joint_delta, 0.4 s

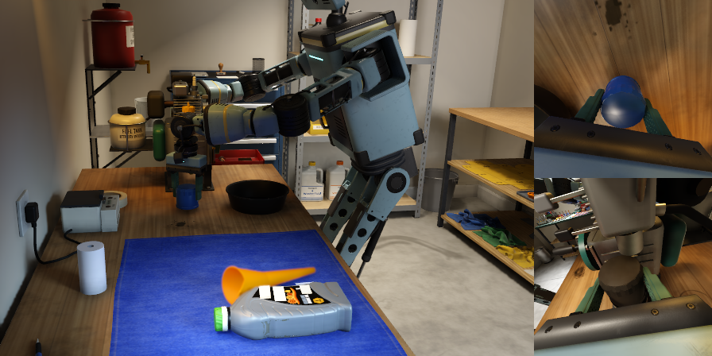R joints 76 32 -58 63 -51 70 -85, 580 -113 948, -5 93 -35, 100 6 0, 64. L joints 85 31 -70 58 69 -84 83, 609 298 826, -1 0 -100, 86 -51 0, 64. Torso joints 460. Base. Camera 685 1890 1353, -19 -94 -29, -98 19 2

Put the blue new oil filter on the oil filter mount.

R499539518477519555470486 L513595508690529436588490 B500500500
